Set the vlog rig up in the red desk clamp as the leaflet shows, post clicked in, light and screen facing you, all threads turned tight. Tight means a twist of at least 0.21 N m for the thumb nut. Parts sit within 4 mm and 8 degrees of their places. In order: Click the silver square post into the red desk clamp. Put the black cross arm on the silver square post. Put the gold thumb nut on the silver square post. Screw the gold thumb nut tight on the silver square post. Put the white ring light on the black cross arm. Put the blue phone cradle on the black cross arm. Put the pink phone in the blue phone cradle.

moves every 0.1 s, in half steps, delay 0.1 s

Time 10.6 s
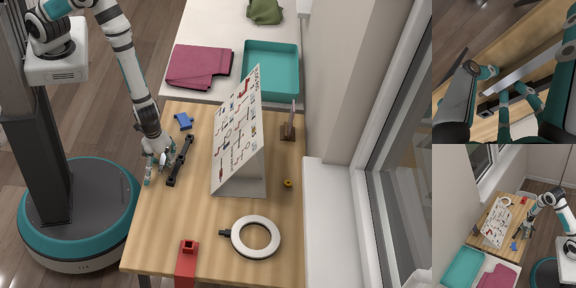C546 R470808521517598505598484488037t500473646i613463629m516521647r484521647l391465633e426653544

hold
Rt500503500m498497500r502497500
Rt500507500m496494500r504494500
Rt500510500m494492500r506492500
Rt500511500m493491500r507491500
Rt500503498i499500501m497497498r503497498
Rt500511492i496501504m493491493r507491493l499499499
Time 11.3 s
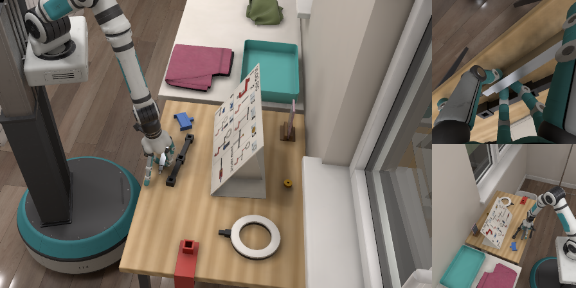C546 R470807521517598505598484488020t500482648i613463629m510515648r490515648l391465633e426653544

Rt500522484i494502505m489483486r511483486l501500501
Rt500527481i494502505m487480484r513480484l504501503
Ri494502505m489481486r511481486l506502504
Ri494502505l506502505
Ri494502505r510481487l506502504
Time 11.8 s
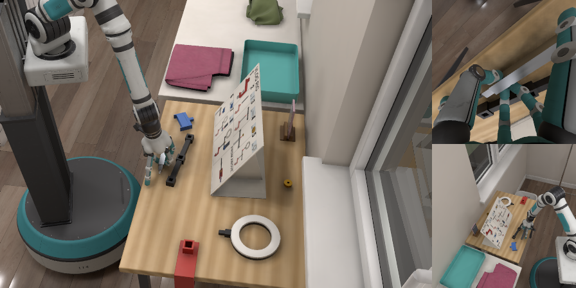C546 R470808521517598505598484488016t500483645i605466636m508513645r492513645l397467637e426653544

Ri494502504r509481487l506502504
Ri494502504m490481487l503501502
R497492500
R497480500i495502503m491481487
R498462497
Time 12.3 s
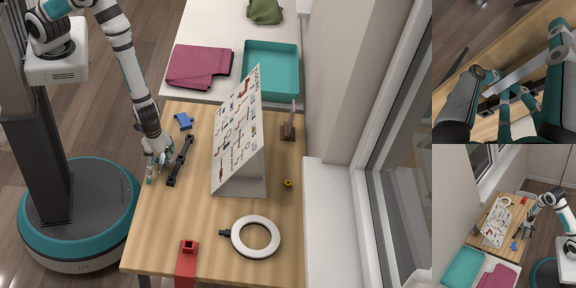C546 R470807521516599505598484488016t500483645i598468641m508513645r492513645l404469642e426653545

R499444491497500500500
R496430483492500496500i497501501r508480487
R496422473485498489500
R495420462477496484500i497501501m492480487r507480487
R494424453472494485500i496501502l497499498
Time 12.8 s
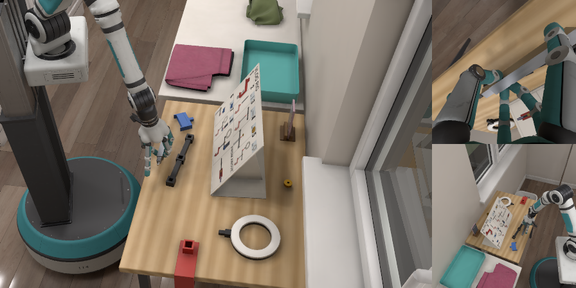C546 R470790516522598497597478490016t500483645i592470644m508513645r492513645l403469642e417643550

R495432445471492486500
R501440438468494486500
R504454446471496491500
R503474466482496495500
R503488483489498498500
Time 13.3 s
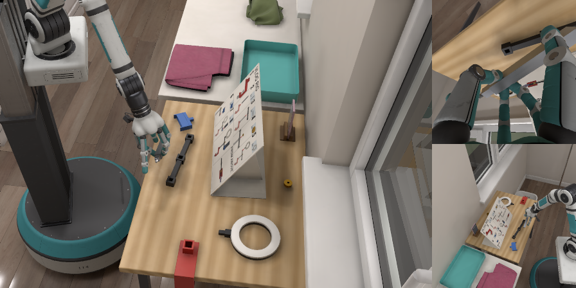C546 R470775501533591474594467503016t500483645i589471645m508513645r492513645l402468641e407634556

R504492488492500496500m493480487r506480487
R505490489492498496500
R502492489493498497500
R499492488493500497500
R500492486492500499500t500526481m494480487r505480488
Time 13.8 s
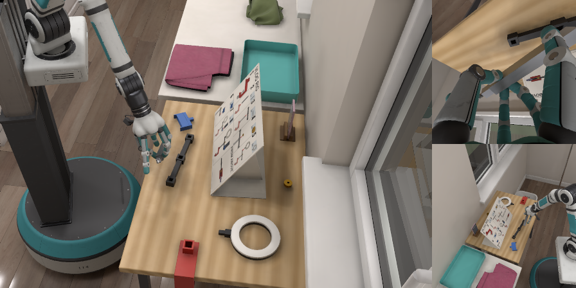C546 R471773497535588468593465507016t500483645i589471645m509513645r492513644l402468641e406634556

R501490487492500499500
R502490489493500500500
R504490488493500500500
R504492488493500500500
R504492488493500500500
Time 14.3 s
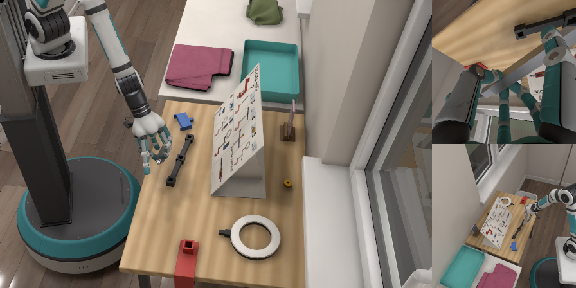C546 R472771493537585462593464510016t500483645i589471645m509512645r492513644l402468641e406634556

R507488475487498499500m495480488r504479488
R518478449472500498500
R528474424458502500500
R534476415453504503500
R537482413455506505500
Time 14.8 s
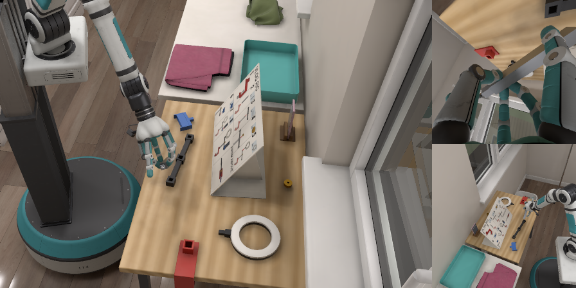C546 R477766480536574443593468517016t500483645i589471645m509512645r491512645l402468641e409636555

R538484412455510505500
R538488412454514508500m496479488r503479489
R541492412454518508500
R542496414455520509500
R541498415455522512500
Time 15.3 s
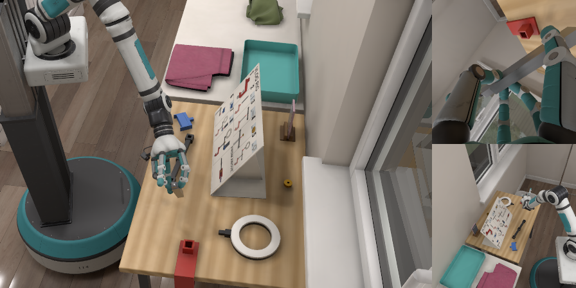C546 R487763455523547415597482517016t500483645i589471645m509512645r491512645l402468641e423649547

R538498422458526513500
R532500431459526512500
R526504443464524511500
R517516459471522511500m497480489r502479489
R512524475479518508500
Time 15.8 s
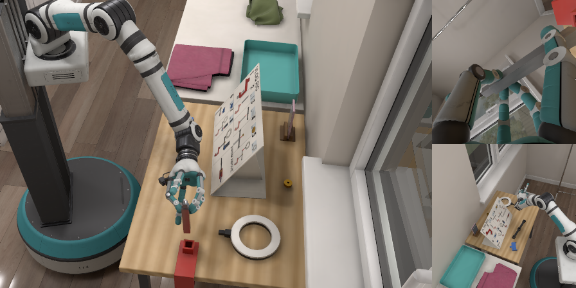C546 R495763436499516401600497498016t500483645i589471645m509512645r491512645l402468641e439675539

R505526489488510504500
R500520497
hold
hold
hold
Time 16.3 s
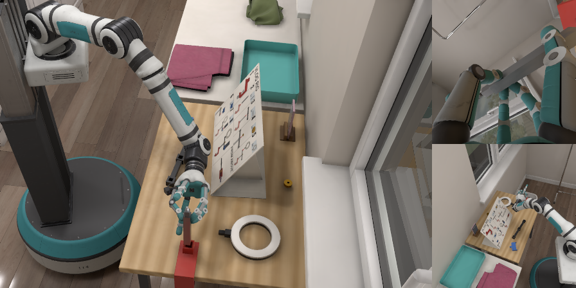C546 R496768433492509401600500492016t500483645i589471645m509512645r491512645l402468641e443689537

R498498501
R500500503497498500500t500527480m498479489r501479489
R501502504497496500500
R502506506497496500500
R502506506497496500500
R501508504498498501500
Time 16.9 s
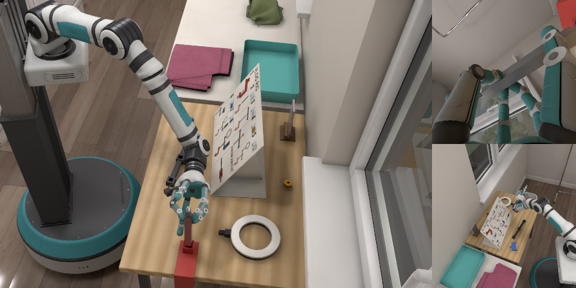C546 R497769434494507400600499494016t500483645i589471645m509512645r491512645l402468641e443690537

R500508503
R498508501
R497508502m499479489
R497508502
R497508502
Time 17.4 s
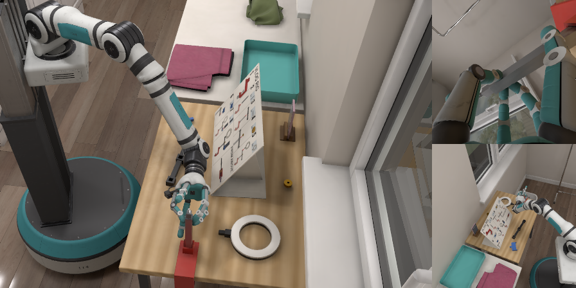C546 R497772434495507400600500495016t500483645i589471645m509512645r491512645l402468641e444693537

R498508501
R498508501
R498508501
R497508502m500479489r500479489
R497508502
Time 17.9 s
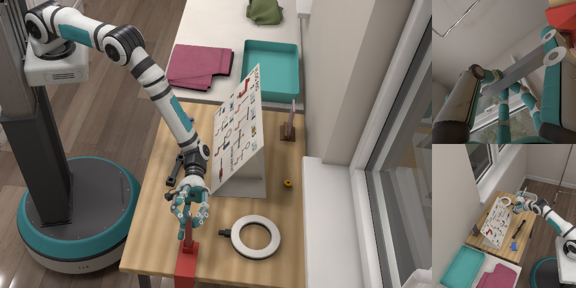C546 R497775434495507400600500495016t500483645i589471645m509512645r491512645l402468641e444696536

R498508501
R498508501
R498508501
R497508502
R497508502
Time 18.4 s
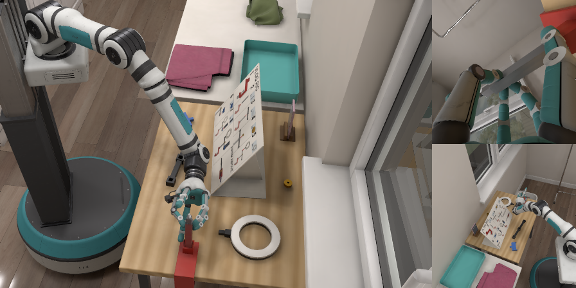C546 R497778434495507400600500495016t500483645i589471645m509512645r491512645l402468641e444698536

R497510502
R496514501
R496518501m501480490r499479489
R497522502
R497524502
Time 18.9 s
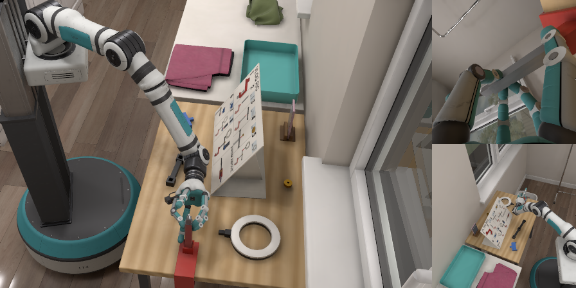C546 R497779434495505400600500495016t500482645i589471645m508512645r489512645l402468641e444700536

R497526502t500526482m488483486r515483485
R498500501500500500500
R498498501503500500500
hold
Rr511482486
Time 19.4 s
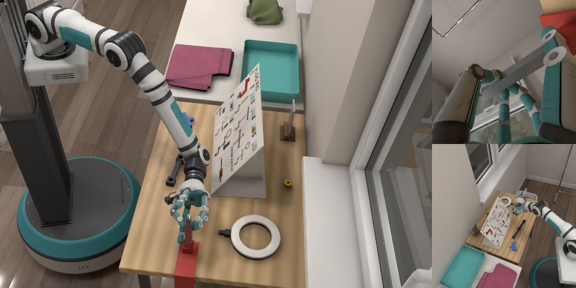C546 R497779434494506400600500494015t500483645i589471645m506512644r492512644l402468641e445700536

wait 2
R500498503
Rm490482486r510482487
R500496503
R500494503
hold
Rr509481487
hold
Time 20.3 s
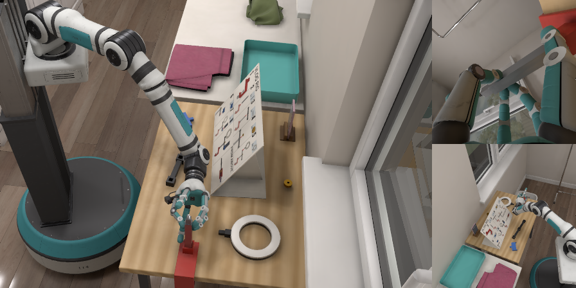C546 R497779434494506400600500494015t500482645i589471645m507512644r492512644l402468641e444700536

R498494501
Rt500520488m492486490r507486491
Rt500507496m497495497r502495497l499500500
R500496503t500499500m500501500r499500500
Rr499500500
R498498501m500501500r499501500
Rt500500499m501501499l501500501
Rt500498500m502502500r498502500l500500501
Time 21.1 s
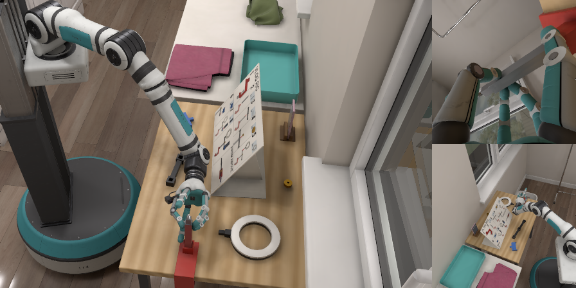C546 R497779434495506400600500495019t500480646i589471645m507514645r491514645l402468641e445699536

Rt500497499m502503500r498503500l501500501
Rm502502500
R498498504i503499499m501501500l498499499
R498498514t500495501i513496493m505505501r496505501l493498495
R498496526t500492501i513496492m508508502r493508501l491497493
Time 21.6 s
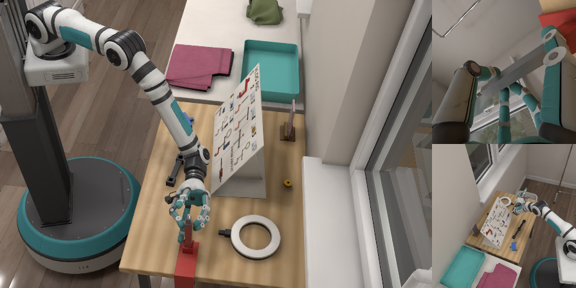C546 R497779435495506400600500495027t500476645i593470644m510517644r489517645l401468641e445699537

R502494540502498499500t500493501i513496492r493507501l493498495
R508492550506496498500i511496491m505505501r495505501l491497492
R517486549519488492500t500499501i511497491
R524484544534478486500i505499495l493498494
R527482542543476485500i507498493
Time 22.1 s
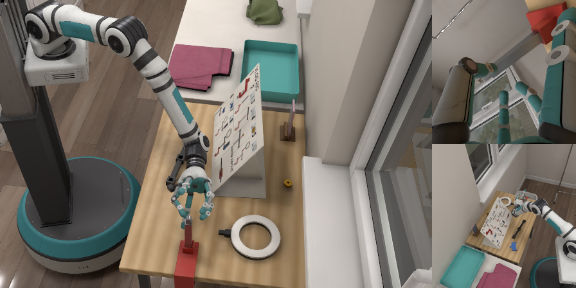C546 R501777446505519402600494504045t500469647i607465634m517524646r482524646l393465634e445685542

R524484544547476484500l494498495
R521488554550478484500
R514492566551480486500i504499496
R506498579553484485500i504499496
R496502588554486487500l498499498
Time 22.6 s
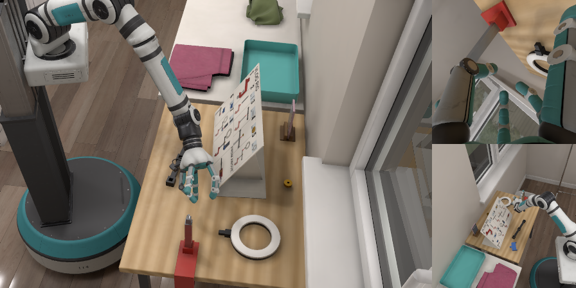C546 R507776460525554419596477515045t500469647i609465633m518525646r482525646l389464631e438666545

R485506594554490489500i504498496
R479510595550496492500
R476512588544500496500
R475514576536500499500i504499496
R476512560530502501500
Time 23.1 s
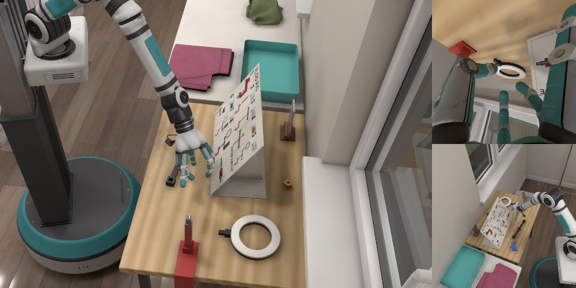C546 R504780485534580450593464507045t500469647i610464631m518525646r482525646l387463629e429651551

R478510549524504503500
R481508543518504502500
R482510540517502503500
R480508538517502503500
R479508539518504505500
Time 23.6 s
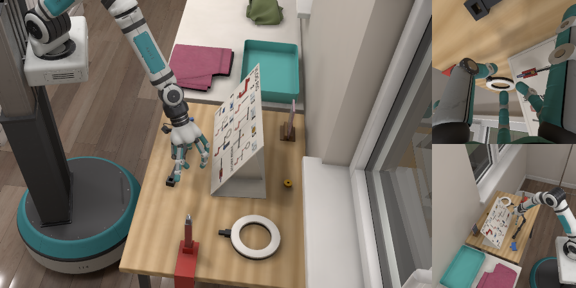C546 R499783499532589467594465497045t500469647i611464631m518525646r482525646l387463629e426647553

R478510545519506506500
R476512553520508508500
R468516566525510512500
R459520578531512517500
R461528576532512521500
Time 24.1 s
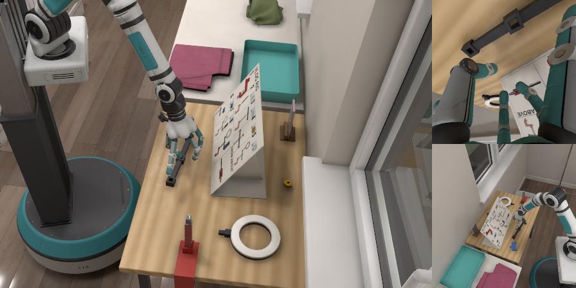C546 R492787512523596482595474484045t500469647i611464631m518525646r482525646l387463629e425646555

R465534566528512522500
R477538543519508516500
R486536522510504508500
R493524507
hold
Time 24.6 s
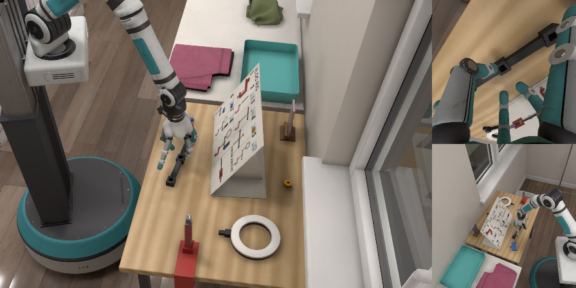C546 R486796525509600498596491474045t500469647i611464631m518525646r482525646l387463629e429649555

R498498501500500500500
hold
hold
R499510498
R500522497
R502532499
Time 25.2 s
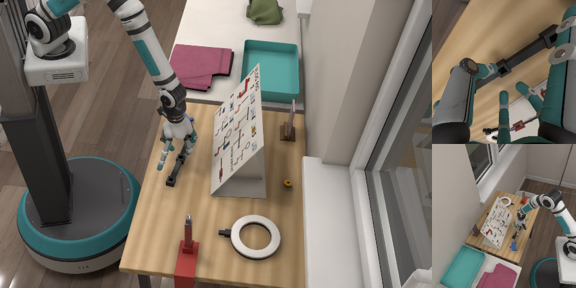C546 R486797525509600498596491474045t500469647i611464631m518525646r482525646l387463629e430651555

R500536500500502500500
R498532501
R498524501
R498516501
R497510500
